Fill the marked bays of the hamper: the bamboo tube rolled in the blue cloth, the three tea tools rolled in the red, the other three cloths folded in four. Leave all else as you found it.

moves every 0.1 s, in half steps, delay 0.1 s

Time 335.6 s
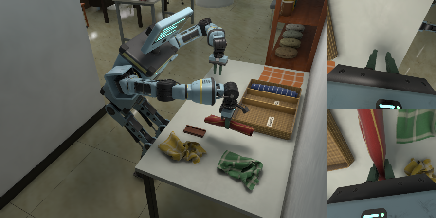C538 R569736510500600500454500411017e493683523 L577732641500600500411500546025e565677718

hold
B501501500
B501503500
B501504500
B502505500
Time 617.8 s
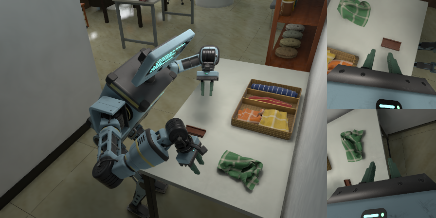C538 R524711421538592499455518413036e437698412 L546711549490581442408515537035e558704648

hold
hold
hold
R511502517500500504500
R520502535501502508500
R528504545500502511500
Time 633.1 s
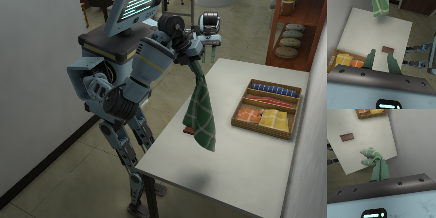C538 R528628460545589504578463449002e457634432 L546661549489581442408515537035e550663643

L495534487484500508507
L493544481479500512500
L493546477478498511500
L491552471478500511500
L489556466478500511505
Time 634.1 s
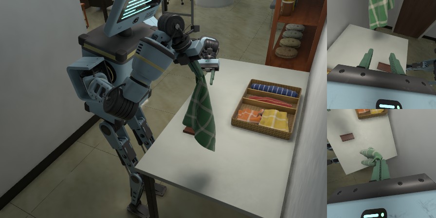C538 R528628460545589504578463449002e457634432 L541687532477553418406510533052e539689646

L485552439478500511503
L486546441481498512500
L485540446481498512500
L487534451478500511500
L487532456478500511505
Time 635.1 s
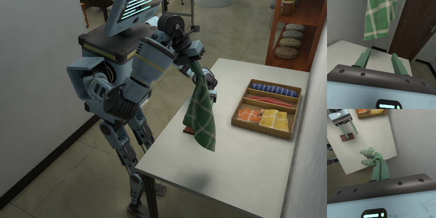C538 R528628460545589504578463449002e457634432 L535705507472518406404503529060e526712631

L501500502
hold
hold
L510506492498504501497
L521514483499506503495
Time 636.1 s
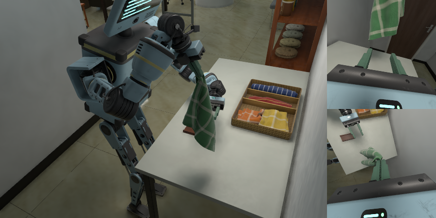C538 R528628460545589504578463449002e457634432 L544712499464514408407501537049e527714617

L536530449497504503497
L530526445499506503500
L524524446498506501497
L515520449498506501500
L510516453499506503497
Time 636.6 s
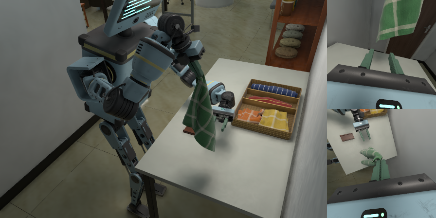C538 R528628460545589504578463449002e457634432 L551719485458511410409501542043e528710596

L505510457499506503500
L501508465499504503500
L501506480
L502502493500500500500
hold
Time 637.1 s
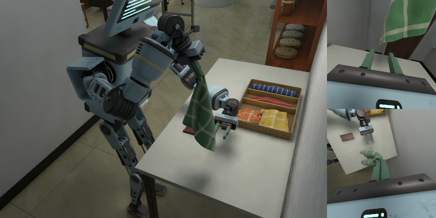C538 R528628460545589504578463449002e457634432 L552721478455509411411499545040e528706586

hold
L491502482500498500500
L481502462500496500497
L474502444498496501500
L473502435497496499500
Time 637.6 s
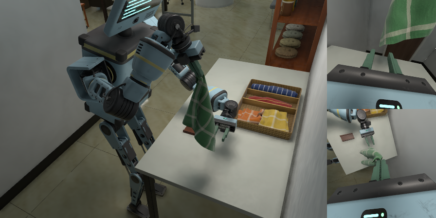C538 R528628460545589504578463449002e457634432 L548721471456508410410500544037e526705580

L471502430499494498500e483478446
L471502432500494500497e483474446
L475502441
L480504454500496500500
L492500473
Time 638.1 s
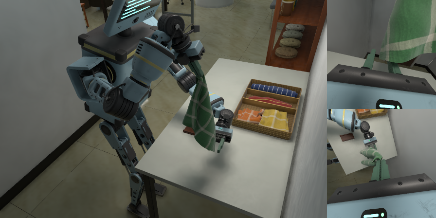C538 R528628460545589504578463449002e457634432 L541722454460508409408500540034e521699566

L499500492500498500500
hold
L500500500500500500466
hold
hold
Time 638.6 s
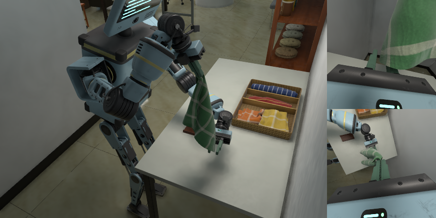C538 R528628460545589504578463449002e457634432 L541722453461508408408500540010e521698565

hold
hold
L501500502
hold
hold
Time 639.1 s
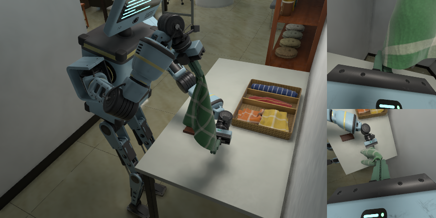C538 R528628460545589504578463449002e457634432 L541722453461508408408500540002e521698565

hold
hold
hold
hold
hold
R493504488508498499500e480504488 L505492513
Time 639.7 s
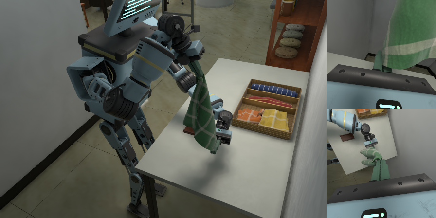C538 R528628460545589504578463449002e457634432 L541722453461508408408500540002e521698565

R486508475516496496500e458510474 L511484528504498499500
R481512467519496493500e445514468 L514478535510498494500
R481516469519498493500e445518470 L511476534513498490500
R481516469521498492500e449522475 L511466534515496488500
R483526468521496494500e455534479 L508472538517496489500
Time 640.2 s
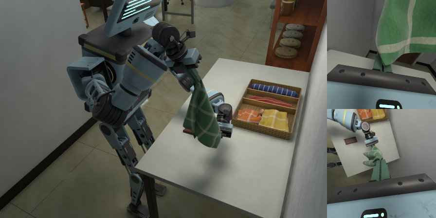C538 R524631453549585517577467446002e444639425 L544717461463517409407502538002e527703580

R483528466519496493500 L508464538517498489500
R483532466519498493500 L508460538517498489500
R481540467519498495500 L507454540517496489500
R481542469519496495500 L506446538517496489500
R482550470519496493500 L504440539517498489500e547452538
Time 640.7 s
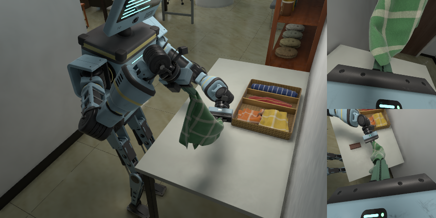C538 R519640444553578534577473442002e431649420 L546706471469535411406506535002e538697593

R482556470519496493500 L502438538517498489500
R481560473519498493500 L501434536517496489500
R482560477519498495500 L498428533517496489500
R484566481519498495500 L495426532517496489500
R487570484519496493500 L495424530517498489500
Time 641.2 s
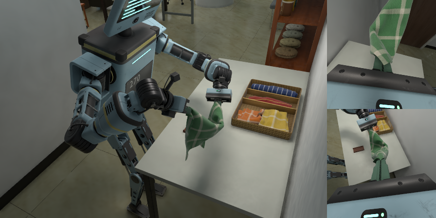C538 R514656437556567548577478440002e417660419 L546688481477551417406511533002e548682599

R487572488519496493500 L493422526517498489500
R487570490519498493510 L492422523517496489500
R489570494519498493500 L490422519517496489500
R490570497519498495522 L488422518517496489500e513422484
R493570503519498495500 L487424516517496489500e508420482
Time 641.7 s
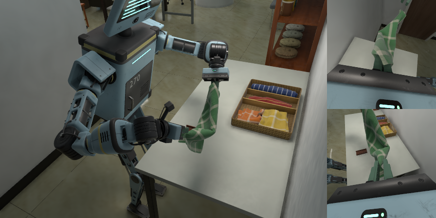C538 R510675435559554560578483439019e407669421 L544668487485566426407515532002e553663597

R493566505519498493520 L487426511517498489500e504422477
R494562507519496493500 L487430510517498489500
R495560510519496495517 L488436507517496489500
R496554512519498493500 L486436503517496489500
R497550514519498493500 L486442503517496489500
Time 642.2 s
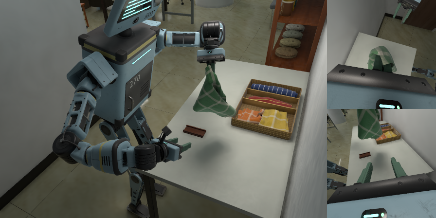C538 R509691437560539570578490439060e403677424 L541649490495578437407520532002e552644590

R498546516519496493500 L486448503513498490500
R498542516519496493500 L487450501510498494500
R500540517519498495500 L489454500
R501536519518498495500 L489456498501498497500
R501532519511498496500 L489460498
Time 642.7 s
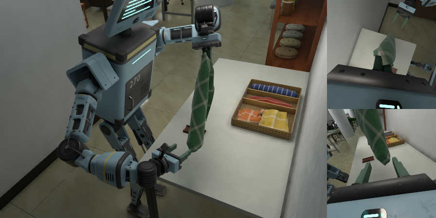C538 R508703441560522577579496439060e404687428 L537635491501584445408522532002e548631584

R501528519506498498500e501514508 L490462497500500500500
R500518511 L495476498
hold
R500502500500500500500 L500502500
hold
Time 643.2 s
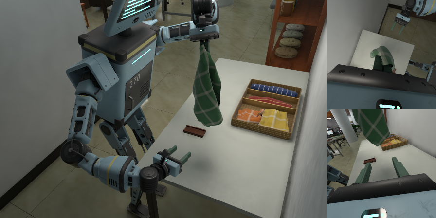C538 R508708444559518579580497440060e404689429 L536629490501584445408522532002e546628582

hold
hold
hold
hold
hold
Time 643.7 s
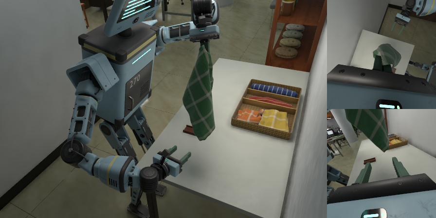C538 R508708444559517579580497440060e404690429 L536629490501584445408522532002e546628582

hold
hold
hold
hold
hold
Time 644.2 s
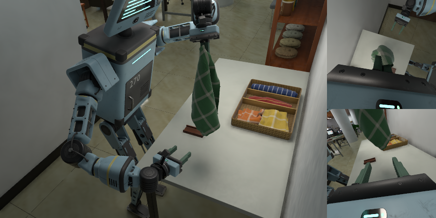C538 R508708444559518579580497440060e404689429 L536629490501584445408522532002e546628582

hold
hold
hold
hold
hold
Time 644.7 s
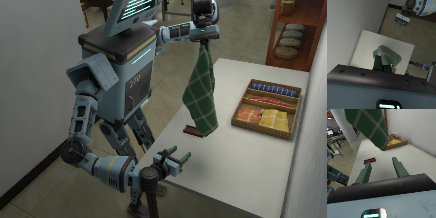C538 R508708444559518579580497440060e404689429 L536629490501584445408522532002e546628582

hold
hold
hold
hold
hold
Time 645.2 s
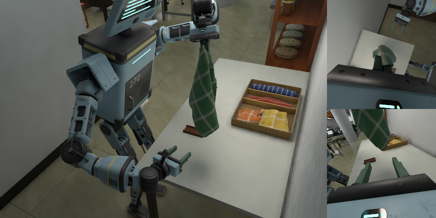C538 R508708444559518579580497440060e404689429 L536629490501584445408522532002e546628582

hold
hold
hold
hold
hold
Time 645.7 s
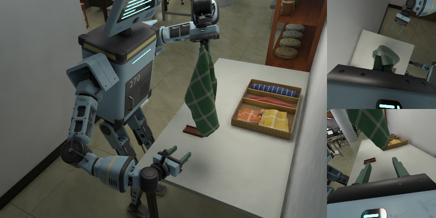C538 R508708444559518579580497440060e404689429 L536629490501584445408522532002e546628582

hold
hold
hold
hold
hold
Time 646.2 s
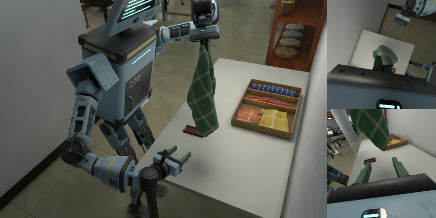C538 R508708444559518579580497440060e404689429 L536629490501584445408522532002e546628582

hold
hold
hold
hold
hold
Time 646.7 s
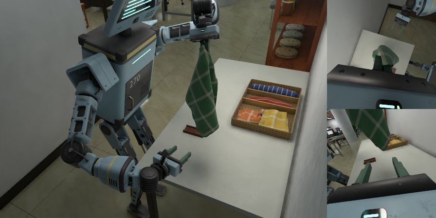C538 R508708444559518579580497440060e404689429 L536629490501584445408522532002e546628582

hold
hold
hold
hold
hold
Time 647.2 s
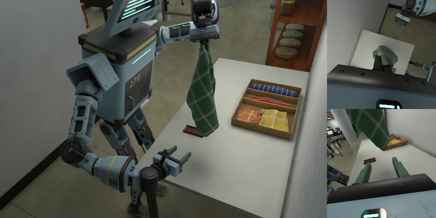C538 R508708444559518579580497440060e404689429 L536629490501584445408522532002e546628582

hold
hold
hold
hold
hold
